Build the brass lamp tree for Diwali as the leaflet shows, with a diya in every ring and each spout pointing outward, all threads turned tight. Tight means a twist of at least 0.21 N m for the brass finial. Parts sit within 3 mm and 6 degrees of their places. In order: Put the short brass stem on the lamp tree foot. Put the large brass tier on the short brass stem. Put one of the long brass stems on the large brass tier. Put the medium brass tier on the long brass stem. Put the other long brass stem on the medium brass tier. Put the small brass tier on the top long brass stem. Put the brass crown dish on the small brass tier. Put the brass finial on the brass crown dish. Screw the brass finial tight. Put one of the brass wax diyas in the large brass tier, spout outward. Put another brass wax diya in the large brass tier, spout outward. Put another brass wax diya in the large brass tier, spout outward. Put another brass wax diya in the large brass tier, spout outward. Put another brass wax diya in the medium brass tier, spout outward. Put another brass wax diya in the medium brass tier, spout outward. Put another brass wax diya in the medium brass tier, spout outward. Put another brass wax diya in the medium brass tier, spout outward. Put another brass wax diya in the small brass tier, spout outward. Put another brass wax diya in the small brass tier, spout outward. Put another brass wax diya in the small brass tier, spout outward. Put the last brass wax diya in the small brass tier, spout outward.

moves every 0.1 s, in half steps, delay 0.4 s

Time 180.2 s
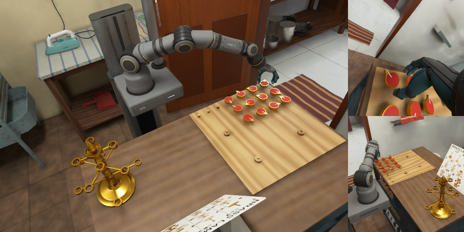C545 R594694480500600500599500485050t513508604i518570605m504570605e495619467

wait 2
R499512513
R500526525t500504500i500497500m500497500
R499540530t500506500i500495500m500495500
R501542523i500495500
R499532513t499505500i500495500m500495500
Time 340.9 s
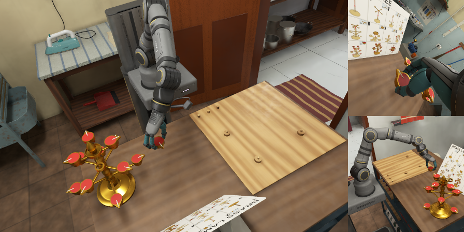C545 R467654364500600500436500423036t512515605i518562605m503563605e472585461

R374456438497506501500
R378460440500506500500
R395476449
R417494460500504500500
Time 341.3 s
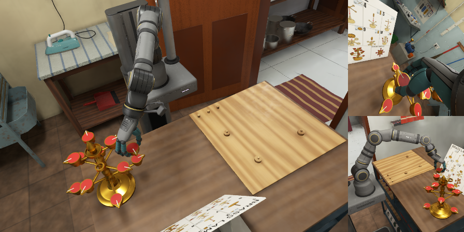C545 R446645352500600501434500425036t512515605i518562605m503563605e467588452

R448504475
hold
hold
hold
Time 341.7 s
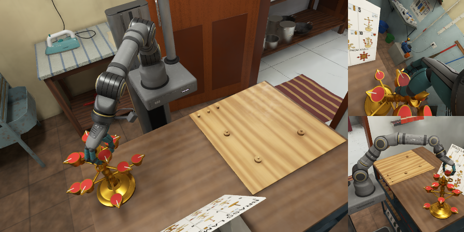C545 R430639344500600501432501427036t512515605i518562605m503563605e459594442

hold
hold
hold
R502498501
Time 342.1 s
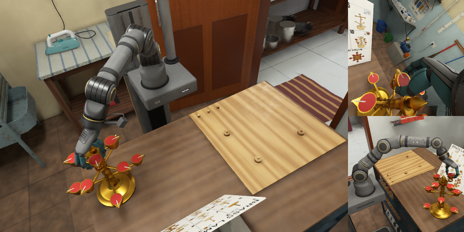C545 R423640341500600501431500428036t512515605i518562605m503563605e456598438

hold
hold
R502500501
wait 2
Rt502514497i499491499
hold
R498500499
R498504499500504500500
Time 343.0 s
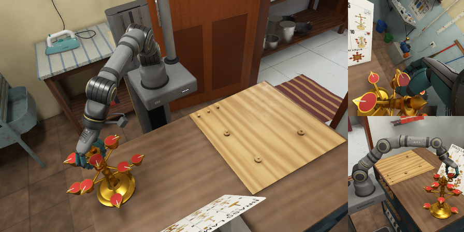C545 R424640341500600500431500428036t512515605i518562605m503563605e456598439

R497508498
R498514499
R498518499
R498520499
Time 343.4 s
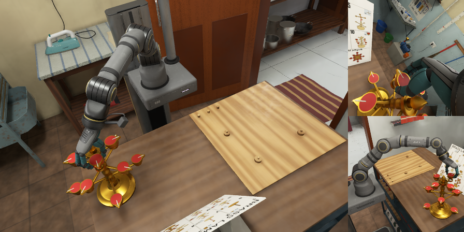C545 R424640341500600500431500428036t513515604i517562606m503563605e456598439

R500518500
R500512500
hold
hold
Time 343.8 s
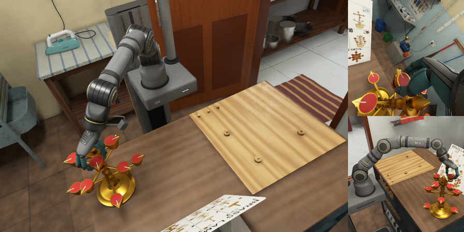C545 R423642341500600500430500429036t513515604i517562606m503563605e457598438

hold
Rt500507499i500495499m500497499
R500498500t500499500i500499500m500499500
Ri500501500m500501500
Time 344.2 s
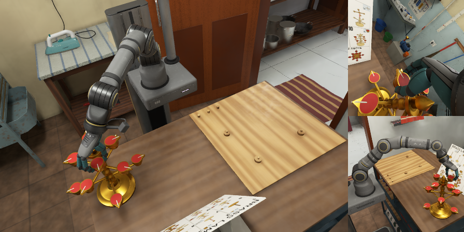C545 R423644341500600500430500429036t513515604i517562606m503563605e457598438

Rt500499500i500502500m500502500
Rt500499500i500503500m500503500
R500494500t500498500i500503500m500503500
R506474506t500495500i500506500m500505500
R512446516t500496500
R522418538t500498500
R531396559
